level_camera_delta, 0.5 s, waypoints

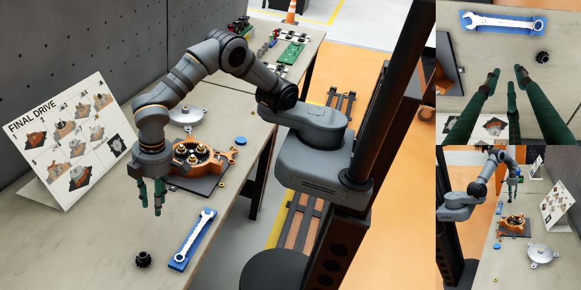R -120 712 689, 1 100 0, 40 0 -92, 40. Base. Camera 818, 4 58 81, 100 -8 0

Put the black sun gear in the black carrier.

R484537394500491500500 B500500500
